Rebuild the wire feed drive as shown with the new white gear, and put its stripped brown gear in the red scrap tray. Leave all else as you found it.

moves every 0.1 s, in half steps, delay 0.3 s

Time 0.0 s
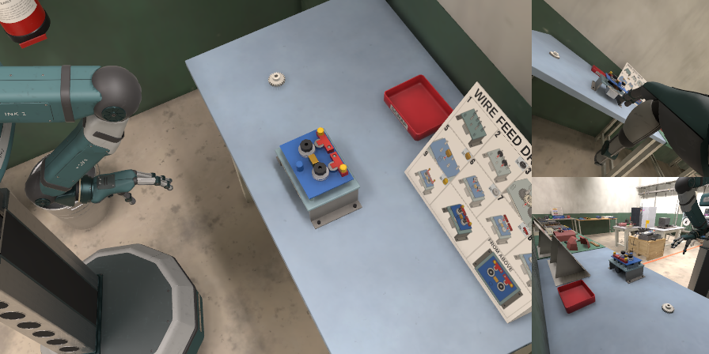C559 R394793417546588510588453509096t515488623i524605624m506606625e407697414

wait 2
Ri501500500
Ri502500500m501500500
Rm502500500
Rm502500500
hold
Ri501500500
hold
Rt500501500i500499500m500499500
R502496501499500502500t500511501i500485501m500488500
R507488503497500507500t500513501i500485501
R516472504496498516500t500514501i500487500m500488500
R523458507493498523500t500513500i500489500m500488500
R529448509493496528500t500513500i500488500m500488500
R532444512492496531500t500512500i500488500m500488500
R535442514492494531500t500511500i500488500m500488500
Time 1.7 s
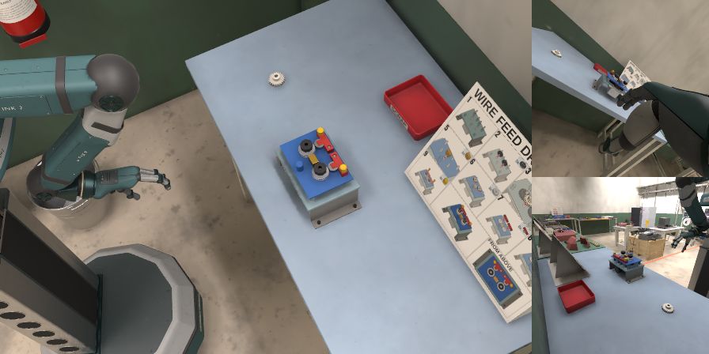C559 R397789417537592508592462511069t515505625i524587625m506590625e409684415

R539442515492494531500t500510500i500489500m500488500
R546446520492494531500t500509500i500495500m500489500
R553452525491492529500t500503500i500497500m500495500
R548462525494492521500t500503500m500497500
R539474522497494514500t500503499i500497499m500498499
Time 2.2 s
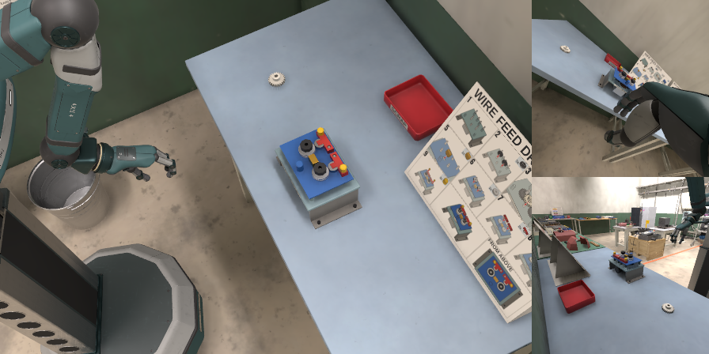C559 R406775421511599503598488517033t515522625i524569625m506571626e401643416

R525488514t501513497i499492498m500493498
R512496507t500505499i500497499m500497499
Rt501511497i500496499m500495498
R500500500500500500500t499494501i501505501m500504501
Rt499494502
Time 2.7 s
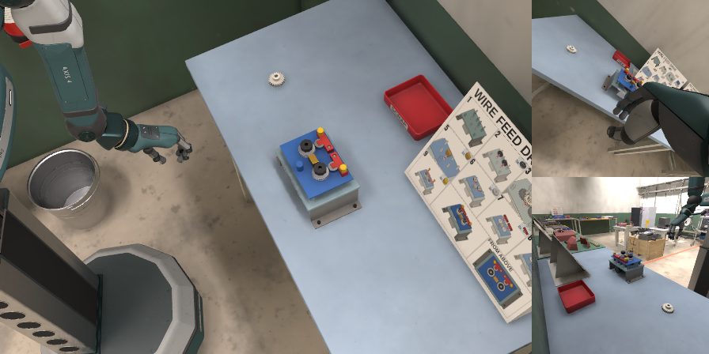C559 R414769425500600500598500521017t516531623i523563624m506564624e393629417

Ri500504501 B500500494
Rt500497501 B500500480
B500500461
R501500498 B500500446
R501500496 B500500437
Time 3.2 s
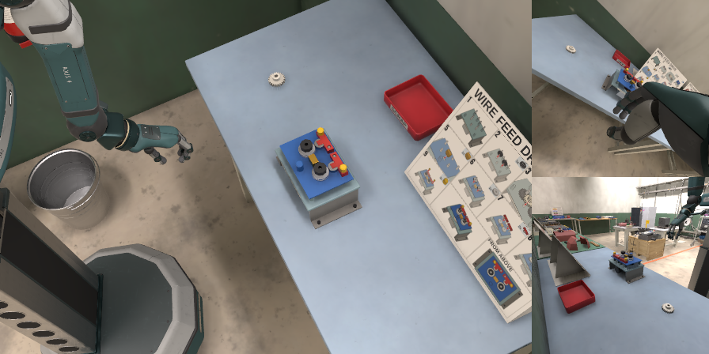C559 R414769423500600500598500519027t515526624i524568625m506568625e393629415

B500500438
B500500446
B500500462
R499500502 B500500481
B505500496
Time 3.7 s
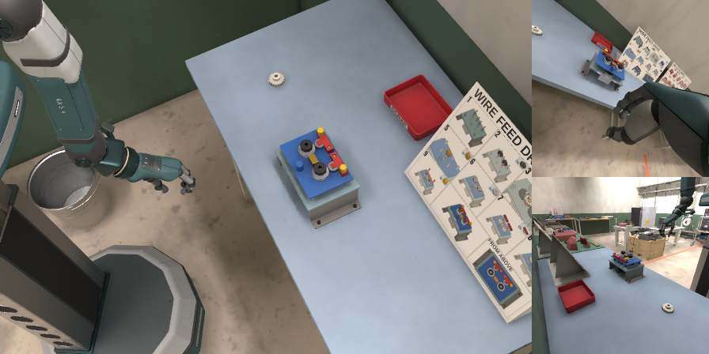C559 R417769403500600500600500501027t515526624i524568625m506568625e395629401

R499500502 B514500502
R502500501 B527500502
B538500501
B548500501
B556500501
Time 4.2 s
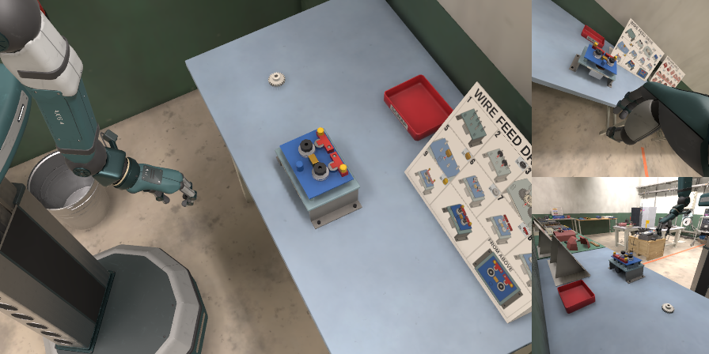C559 R419769398501600500600499496027t515526624i524568625m506568625e397629395

B562500501
B568500501
B571500501
B572500501
B570500501
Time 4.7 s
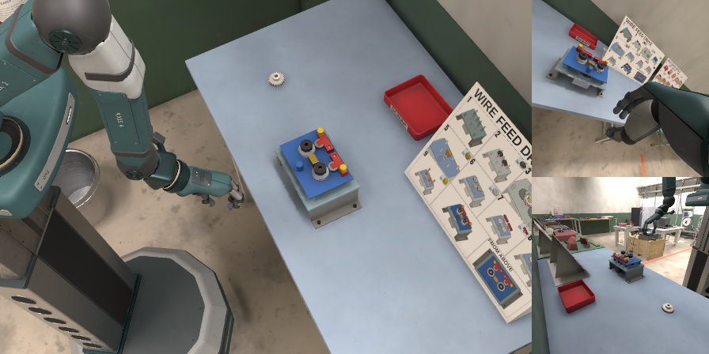C559 R446769394501600500600499496027t515526624i524568625m506568625e421629392

B567500501
B562500501
B554500501
B545500501
B535500501
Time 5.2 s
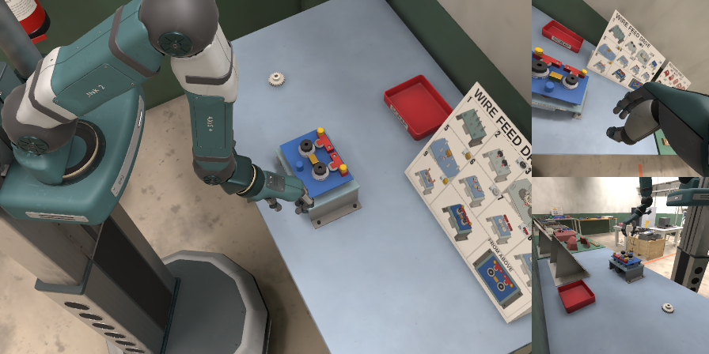C559 R485769389500600500600500496027t515526624i524568625m506568625e463629386

B524500500
B512500500
B503500506
B500500520
B500500539
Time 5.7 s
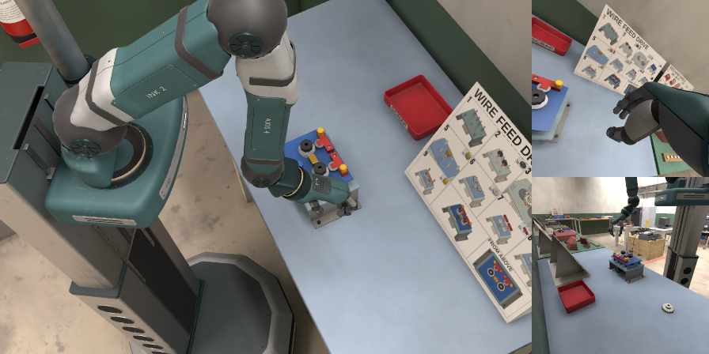C559 R501770387500600500600500497027t515526624i524568625m506568625e479629384

R501500503 B500500555
B500500565
B500500569
B500500566
B500500557
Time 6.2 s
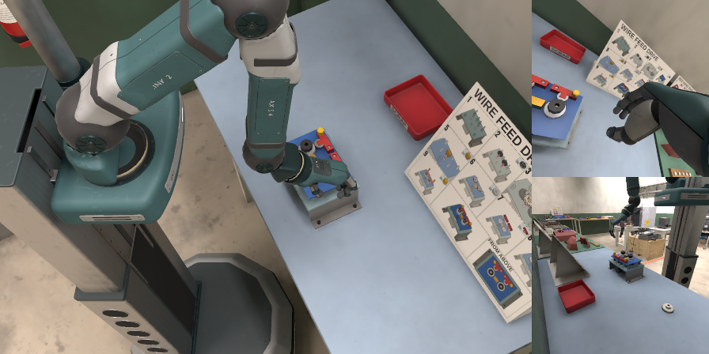C559 R500769400500600500600500508027t515526624i524568625m506568625e479629392

B500500542
B500500525
R501500498
hold
hold
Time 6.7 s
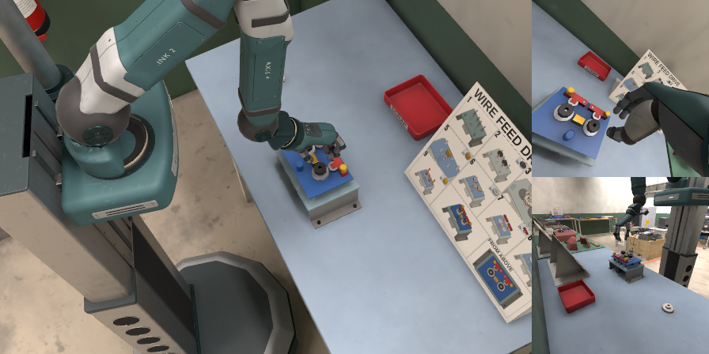C559 R496769421500600500596500528027t515526624i524568625m506568625e476629410

hold
hold
R508510501501500498500
R523524502501500496500
R541544505501502492500
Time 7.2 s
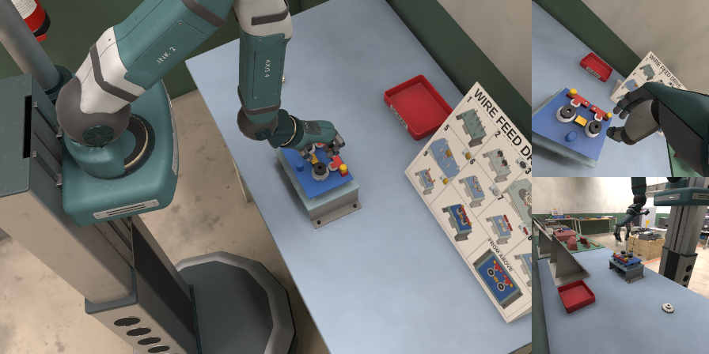C559 R496769421500600500596500528027t515526624i524568625m506568625e476629411

R551556507503502488500
R543550504503502488500
R529534503503502493500
R514516501
R506506500501500498500
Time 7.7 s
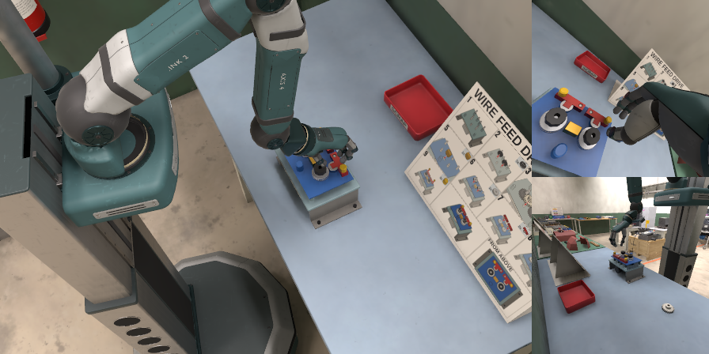C559 R504779422506600502596493527027t515526624i524568625m506568625e482638412

R500500500
hold
hold
hold
hold
R502506501503500493500
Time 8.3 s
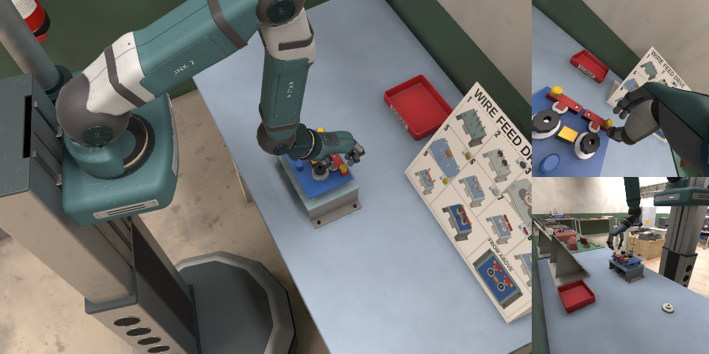C559 R507782423509600502596491527027t515526624i524568625m506568625e484644412

R502510501504500484500
R504518501507500477500
R503522503508500475500
R501530503505500481500
R500532500
R500522500
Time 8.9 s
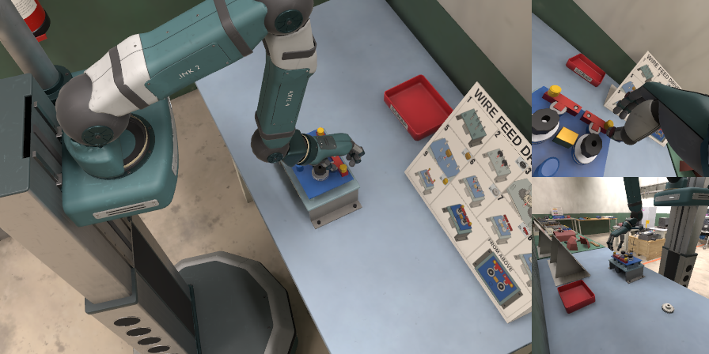C559 R508785423522597506594477526027t515526624i524568625m506568625e488653413

R500508500500500500500
hold
Rt501505500i500496500m500496500
hold
Ri500496500m500496500
Rt500504500i500496500m500496500
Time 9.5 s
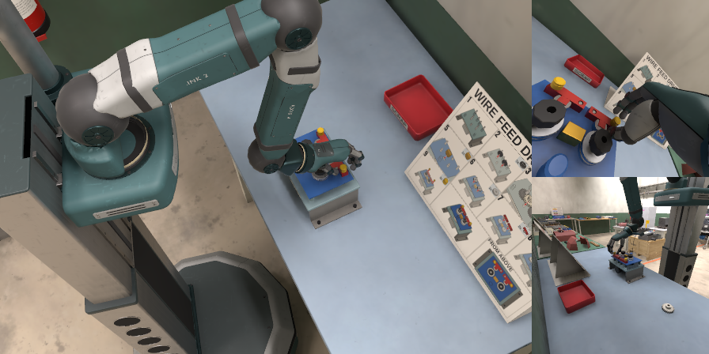C559 R509789423526596507593473526025t514527624i524568625m506568625e489660414

Ri500496500m500496500
Rt500504500i500496500m500495500
Rt500499500i500496500m500495500
Ri500495500m500495500
Rt500501500i500499500m500499500
